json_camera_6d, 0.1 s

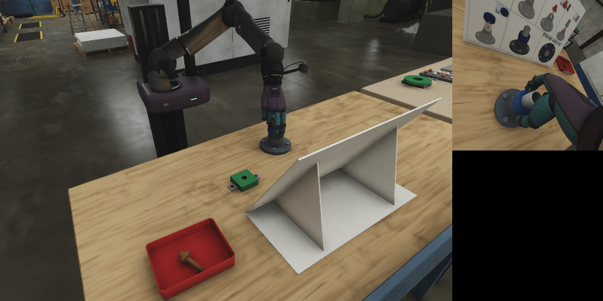R 169 -78 882, 3 82 57, -2 58 -82, 64, tips 15 7 124, 24 86 125, 6 87 125, -9 39 64, -21 40 57. Base. Camera 1374, -4 -83 -56
{"arm": {"position": [0.169, -0.078, 0.882], "rotation": [0.999, -0.019, -0.033, -0.016, 0.575, -0.818], "gripper": 0.064, "thumb": [0.015, 0.007, 0.124], "index": [0.024, 0.086, 0.125], "middle": [0.006, 0.087, 0.125], "ring": [-0.009, 0.039, 0.064], "little": [-0.021, 0.040, 0.057]}, "base": [0.000, 0.000, 0.000]}

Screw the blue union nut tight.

{"arm": {"position": [0.169, -0.078, 0.883], "rotation": [0.890, -0.283, 0.357, 0.454, 0.490, -0.744], "gripper": 0.065, "thumb": [0.015, 0.007, 0.124], "index": [0.024, 0.085, 0.125], "middle": [0.007, 0.087, 0.125], "ring": [-0.009, 0.039, 0.066], "little": [-0.021, 0.040, 0.059]}, "base": [0.000, 0.000, 0.000]}
